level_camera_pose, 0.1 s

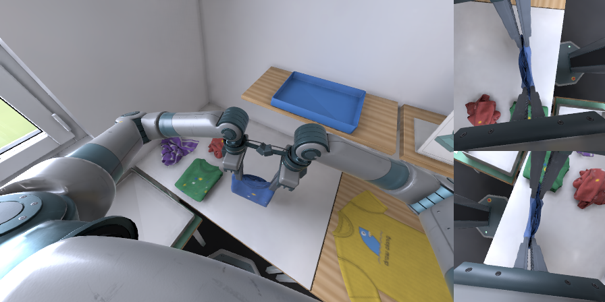R 169 556 268, -11 99 4, 32 0 95, 7. L 48 556 311, 12 99 -3, -32 1 -95, 7. Base. Head 18 52. Camera 1593, 0 79 61, 100 0 0
R542639317489599504532500595007 L512639328512599497468501405007 B500500500 E500500

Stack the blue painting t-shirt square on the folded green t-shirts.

R542639317489599504532500595005 L512639328512599497468501405005 B499503561
